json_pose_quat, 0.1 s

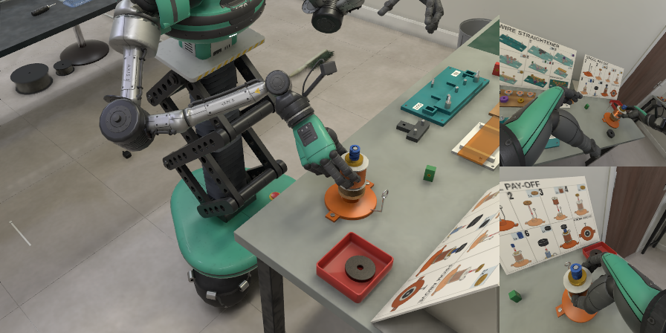R 587 -161 93, 44 44 -78, 70 -71 0, 44, tips 15 18 124, 24 77 125, 6 76 125, -10 43 56, -22 41 51. L 466 203 245, 6 -87 -49, -100 -5 -4, 96, tips 15 12 123, 21 -106 124, 4 -106 125, -13 -107 122, -28 -104 102. Camera 995 -793 779, -55 49 -67, 71 70 -7
{"right": {"position": [0.587, -0.161, 0.093], "rotation": [0.126, -0.872, -0.359, -0.307], "gripper": 0.044, "thumb": [0.015, 0.018, 0.124], "index": [0.024, 0.077, 0.125], "middle": [0.006, 0.076, 0.125], "ring": [-0.010, 0.043, 0.056], "little": [-0.022, 0.041, 0.051]}, "left": {"position": [0.466, 0.203, 0.245], "rotation": [0.336, 0.618, -0.602, 0.378], "gripper": 0.096, "thumb": [0.015, 0.012, 0.123], "index": [0.021, -0.106, 0.124], "middle": [0.004, -0.106, 0.125], "ring": [-0.013, -0.107, 0.122], "little": [-0.028, -0.104, 0.102]}}

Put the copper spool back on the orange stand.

{"right": {"position": [0.585, -0.160, 0.083], "rotation": [0.127, -0.872, -0.360, -0.307], "gripper": 0.029, "thumb": [0.018, 0.044, 0.118], "index": [0.023, 0.063, 0.123], "middle": [0.006, 0.063, 0.122], "ring": [-0.011, 0.042, 0.056], "little": [-0.021, 0.041, 0.051]}, "left": {"position": [0.465, 0.203, 0.245], "rotation": [0.336, 0.617, -0.602, 0.379]}}
